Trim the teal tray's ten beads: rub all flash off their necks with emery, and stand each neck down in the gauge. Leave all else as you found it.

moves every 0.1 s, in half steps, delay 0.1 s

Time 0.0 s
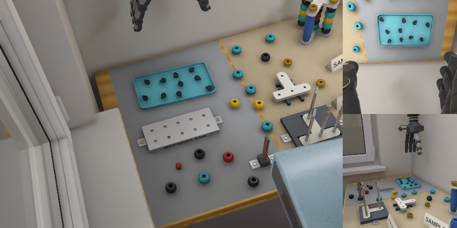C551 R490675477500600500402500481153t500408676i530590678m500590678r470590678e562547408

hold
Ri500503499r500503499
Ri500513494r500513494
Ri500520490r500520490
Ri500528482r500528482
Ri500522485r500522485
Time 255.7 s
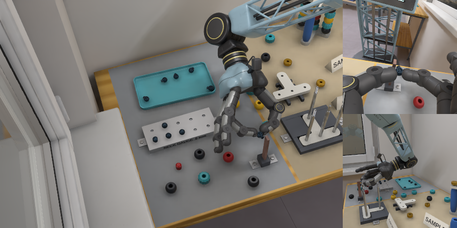C551 R539708399521535409405484472008t500483658i530595676m500514660r470595676e609619419

R503510494
R504522499
R501534499
R501544499
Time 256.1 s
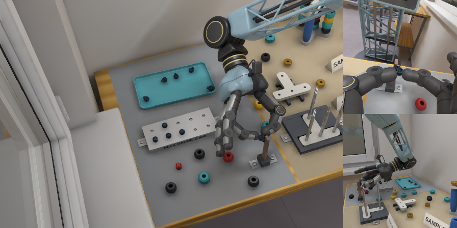C551 R539710399523536409406485470008t500483658i530595676m500514660r470595676e609620420

R503546500
R500540500
R499530501
R497510503
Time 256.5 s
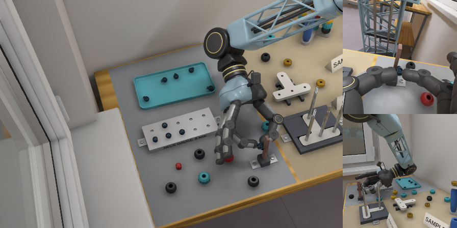C551 R539720399523535409406485470008t500483658i530595676m500514660r470595676e607627422

R496486501
R499464501
R500448500
R501446499
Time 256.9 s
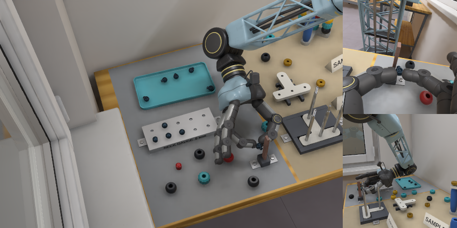C551 R539716399523536409406485470008t500483658i530595676m500514660r470595676e608622421

R503456497
R504478499
R504500499
R503520497
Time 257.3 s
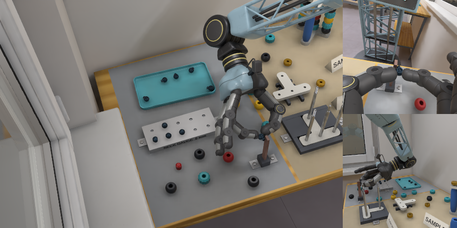C551 R539709399523536410406485470008t500483658i530595676m500514660r470595676e609618419

R501534499
R501544499e499536511
R501548499
R500540500
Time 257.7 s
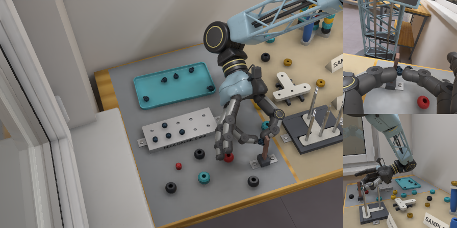C551 R539716398523536409406485470008t500483658i530595676m500514660r470595676e608625421

R499530501
R497510503
R497488503
R499464501501500501500
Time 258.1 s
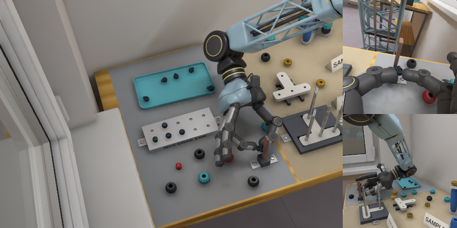C551 R539720399523535409406485470008t500483658i530595676m500514660r470595676e607626422

R501448499
R501448499
R499460501
R497474503
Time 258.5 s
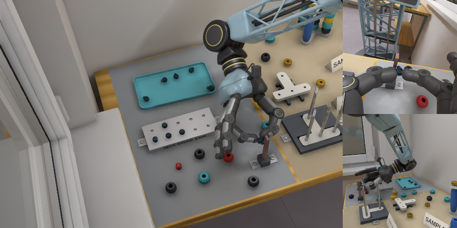C551 R539712399523536410406484470008t500483658i530595676m500514660r470595676e609620420

R498486504
hold
R500500503
hold
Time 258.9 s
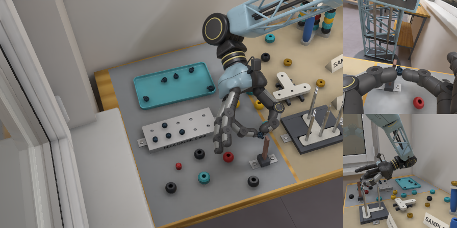C551 R539708399523536410406484470008t500483658i530595676m500514660r470595676e609618419

hold
hold
R502500496497500500500
R505500493496502498500
R506508495
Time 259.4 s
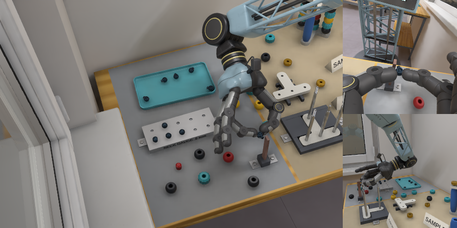C551 R539708399523535409406484470008t500483658i530595676m500514660r470595676e609619420

R504516496
R503528497
R501538499
R501544499
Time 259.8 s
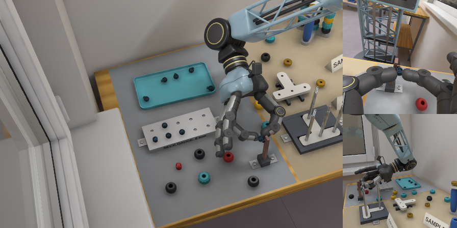C551 R539712399522534409405485471008t500483658i530595676m500514660r470595676e609622421

R501544499
R499536501
R497522503
R496498501
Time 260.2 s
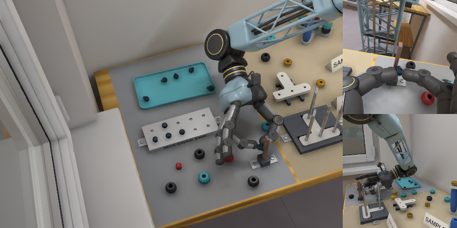C551 R539721399522534409405485471008t500483658i530595676m500514660r470595676e607628422

R499474501
R500456500
R500448500e512470492
R501452499
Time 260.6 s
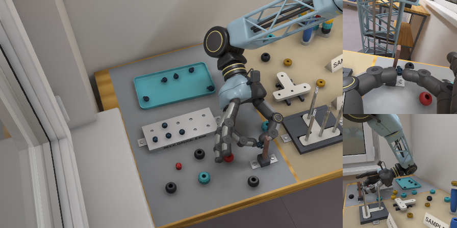C551 R539716399522534409405485471008t500483658i530595676m500514660r470595676e608624421

R504464499
R504486499
R504510499
R503530497
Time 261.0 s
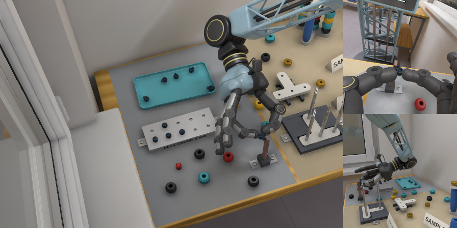C551 R539709399522535409405485471008t500483658i530595676m500514660r470595676e610619420

R503540500
R503544500
R501546499
R499536501
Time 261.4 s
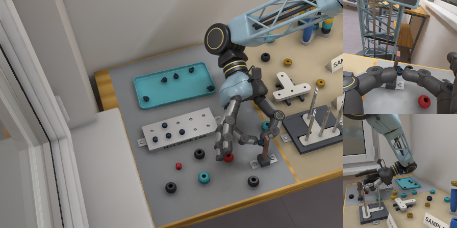C551 R539717399522534409405484471008t500483658i530595676m500514660r470595676e608626422

R497522503
R497500503
R499476501
R500456500
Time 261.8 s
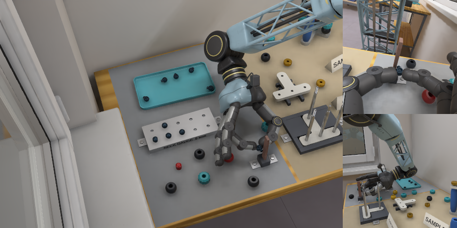C551 R539720399522534409405485471008t500483658i530595676m500514660r470595676e607628422

R500446497
R501452499
R503466500
R503488500
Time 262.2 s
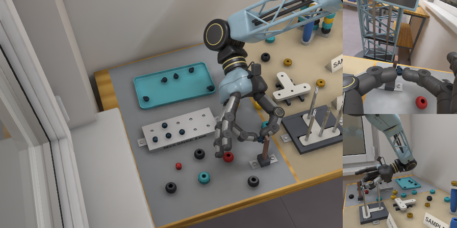C551 R539710399522535409405485471008t500483658i530595676m500514660r470595676e609619420

R504510499
R504528499
R503540500
R503546500
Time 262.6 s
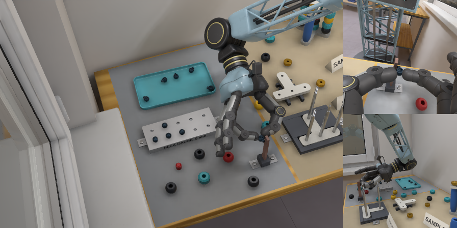C551 R539712399522534409405484471008t500483658i530595676m500514660r470595676e608622421

R503544500e498536510
R499536501
R497522503
R497500503t500511493m500485492r500499501
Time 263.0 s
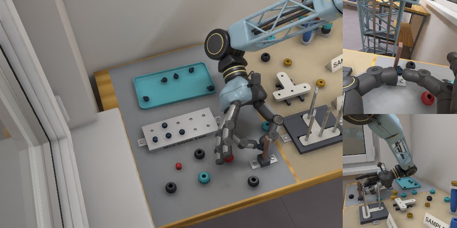C551 R539720399522534409405485471008t500483658i530595676m500514660r470595676e607628422

R499476501
R500456500
R499448499
R500454500
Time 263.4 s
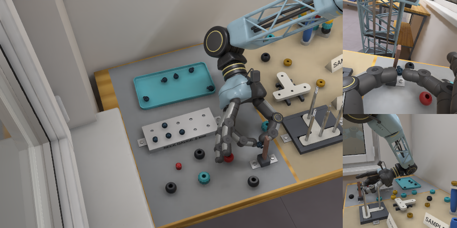C551 R539716399522534409405485471007t500483658i530595676m500514661r470595677e608625421

R500466500
R499480501
R497490503
hold
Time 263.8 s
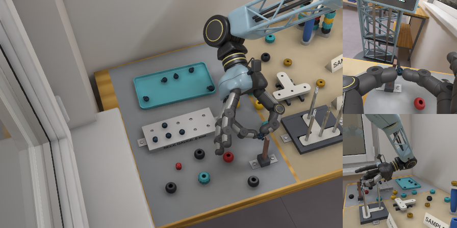C551 R539708399522535409405485471007t500483658i530595676m500514661r470594677e609619420

hold
R500500500
hold
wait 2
R503500497504498502500
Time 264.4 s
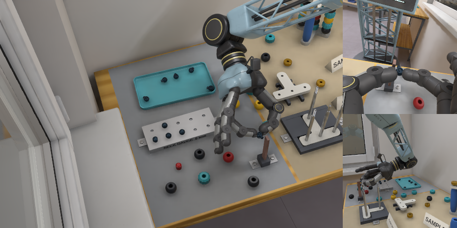C551 R538708399522534409405485471007t500483658i530595676m500514661r470594677e609619420

R506502495506496503500
R507506496504498502500
R506516497
R504528499
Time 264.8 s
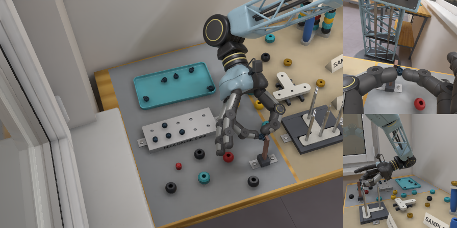C551 R539710399523537410406484470007t500484658i530595676m500514661r470594677e609618419

R503540500
R503546500
R501544501
R500534503
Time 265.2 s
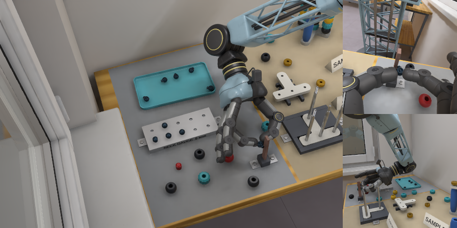C551 R539717399523537410406484470007t500484658i530595676m500514661r470594677e608623421

R497522503
R497498503
R497476500
R500456500t500510494m500483490
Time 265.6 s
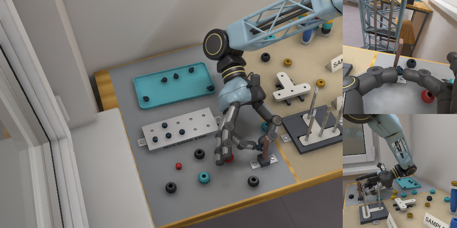C551 R539720399523537410406484470007t500484658i530595676m500514661r470594677e607626421

R501446499e513466491
R501452499e512472492
R501466499500500500500e510478493
R504488499
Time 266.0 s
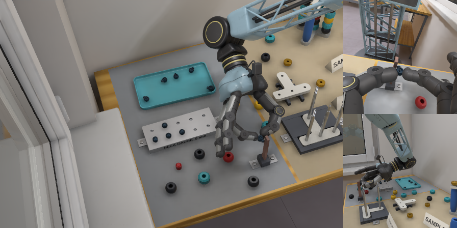C551 R539709399523538410406484469007t500484658i530595676m500514661r470594677e609618419

R504510499
R504528499
R503540500
R503546500
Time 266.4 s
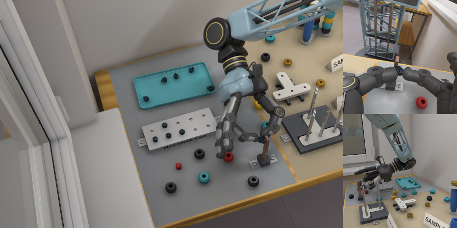C551 R539714399523537410406484469007t500484658i530595676m500514661r470594677e609621420

R501544501
R500536503
R497522503
R497500503
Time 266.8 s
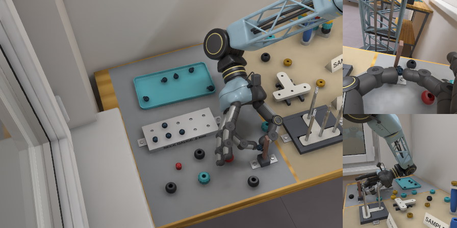C551 R539721399523537410406484470007t500484658i530595676m500514661r470594677e607626422

R497476500
R499456499
R501446499
R503452500
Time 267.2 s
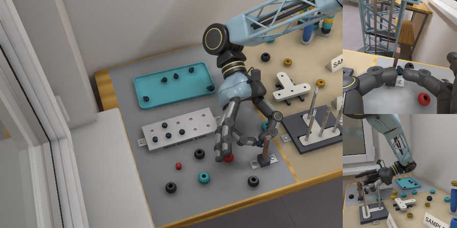C551 R539713399523538410406484469007t500484658i530595676m500514661r470594677e608620420

R503464500
R503488497
R504510499
R503530500
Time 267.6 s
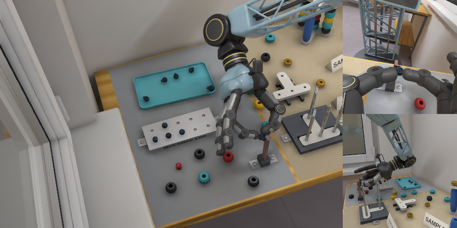C551 R539709399523538410406484469007t500484658i530595676m500514661r470594677e609617419

R503540500
R503544500
R503544500e498536510
R500536503
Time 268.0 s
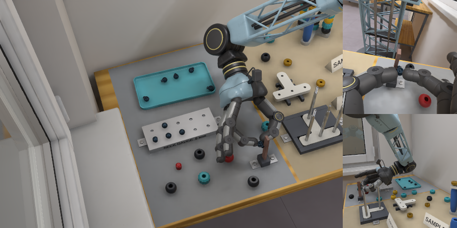C551 R539718399523537410406484469007t500484658i530595676m500514661r470594677e608624421

R497524503
R497500503
R497478500
R500456500
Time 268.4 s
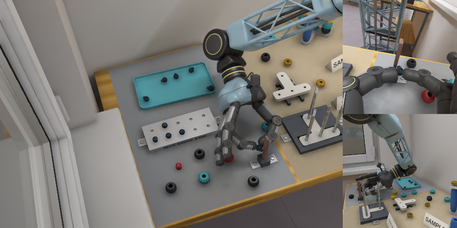C551 R539719399523537410406484469007t500484658i530595676m500514661r470594677e608625421

R501446499
R500452500
R499466501
R497482503
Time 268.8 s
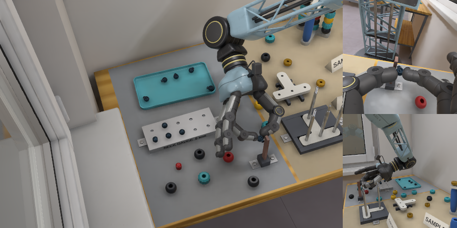C551 R539710399523538410406484469007t500484658i530595676m500514661r470594677e609619420

R498492504
hold
R499498501
hold
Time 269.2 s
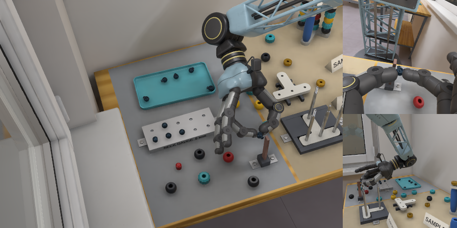C551 R538708400523537410406484469007t500484658i530595676m500514661r470594677e609618419

R500500500
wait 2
R498502507
R496502514501502499500
R506500513509514495500
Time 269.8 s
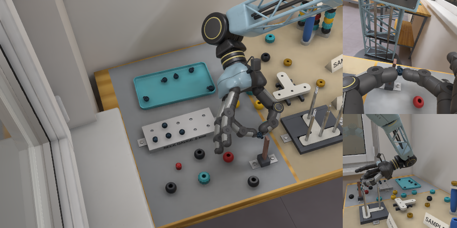C551 R538708401523537410406484470007t500484658i530595676m500514661r470594677e608618419

R518498508515530489500
R527496506519540485500
R527498506519540485500
R519498497513528488500
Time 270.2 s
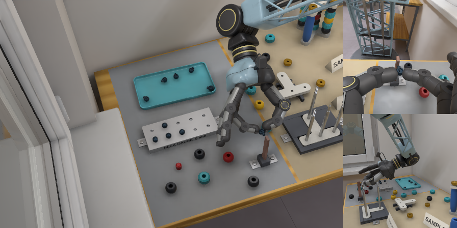C551 R541708402510544411401494486007t500484658i530595676m500514661r470594677e615610416

R512496489507516493500
R505498490
hold
R500500500500500500500
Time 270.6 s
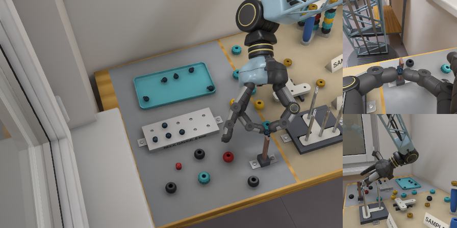C551 R543708401500550413400500500007t500484658i530595676m500514661r470594677e621603413

hold
hold
hold
R502500496497500500500
R502500493494502500500
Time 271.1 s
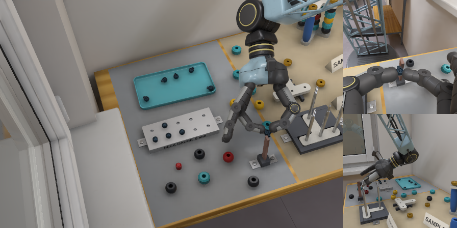C551 R543708401500550413400500500007t500484658i530595676m500514661r470594677e622603413

R502506493494502500500
R499512493
R499518496
R499524499
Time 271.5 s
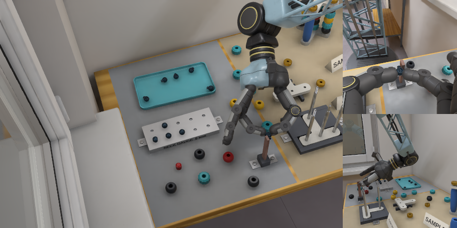C551 R544709400499547412400500501007t500484658i530595676m500514661r470594677e622605414

R499528499e501524510
R499528499
R500522500
R501512504
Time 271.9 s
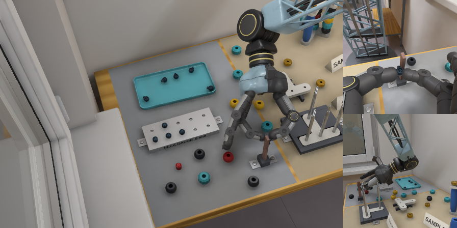C551 R544715400499547412400500501007t500484658i530595676m500514661r470594677e622610416

R501498504
R500484503
R500472500
R500466500
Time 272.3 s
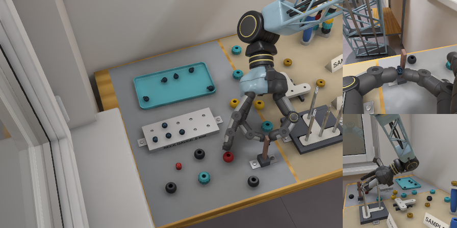C551 R544714400499547412400500501007t500484658i530595676m500514661r470594677e622608415

R500470500
R500478497
R499492496t500509494m500483489
R499506496
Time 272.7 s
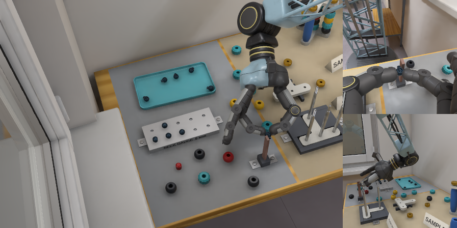C551 R544708400499547412400500501007t500484658i530595676m500514661r470594677e622604413

R499518496
R500524497
R499528499
R500528500
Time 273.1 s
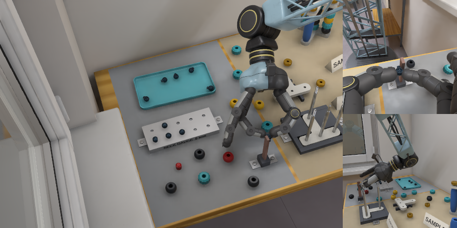C551 R544712400499547412400500501007t500483659i530595676m500513660r470594677e622607414

R500522503
R501512504
R501498504
R501484501
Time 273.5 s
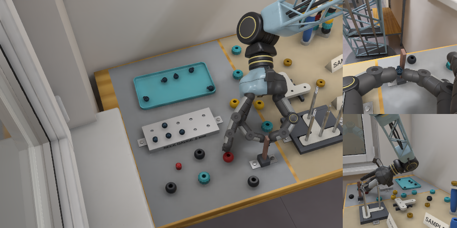C551 R544716400499547412400500501007t500483659i530595676m500513660r470594677e621610416

R500472500
R500466500
R500470500
R500478497
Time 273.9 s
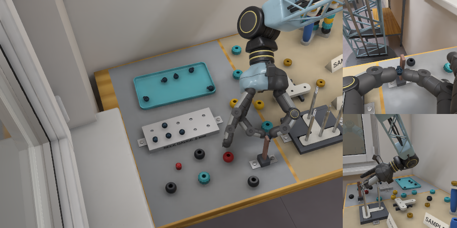C551 R544711400499547412400500501007t500483659i530595676m500513660r470594677e622606414

R499492496
R499506496
R499518496
R500526497
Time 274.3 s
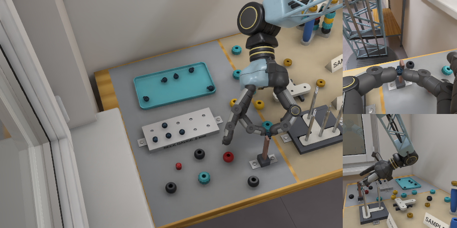C551 R544710400499547412400500501007t500483659i530595676m500513660r470594677e622605414

R499528499m500484491
R500526500
R500520503
R503514506
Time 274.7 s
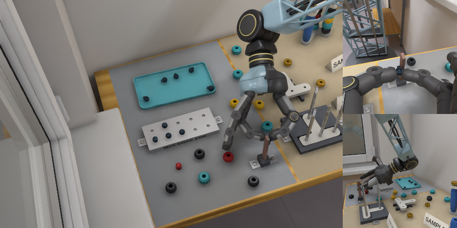C551 R544715400499547412400500501008t500483659i530595676m500513660r470594677e621608415

R501500504
R501484501
R500470500
R500466500
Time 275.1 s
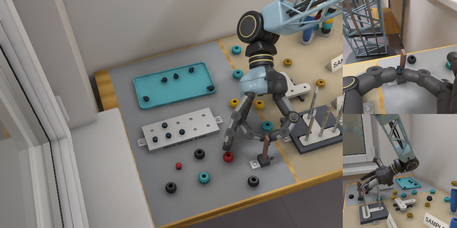C551 R544715400499547412400500501007t500483659i530595676m500513660r470594677e621609415

R500472500e509488495
R501478501
R501488504
R500494506
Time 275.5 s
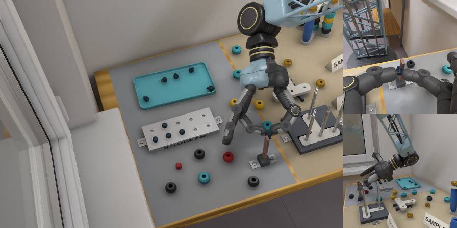C551 R544708401499547412400500501007t500483659i530595676m500513660r470594677e623605414

hold
hold
hold
R499500496
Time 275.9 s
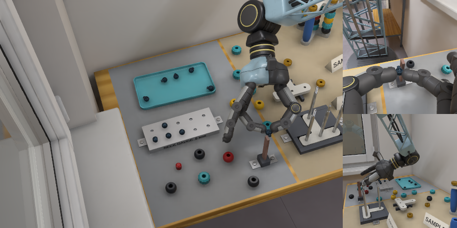C551 R544708401499547412400500501007t500483659i530595676m500513660r470594677e623605414

R498500491
R498504491
R497510494
R499518496
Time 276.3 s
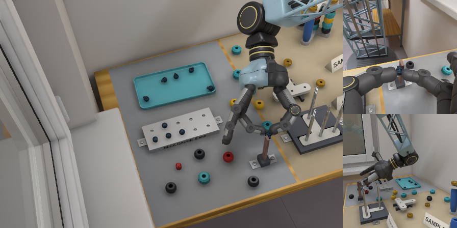C551 R543709400499547412400500501007t500483659i530595676m500513660r470594677e622605414

R500524497
R500528497t500511493m500485492
R499528499
R501522501
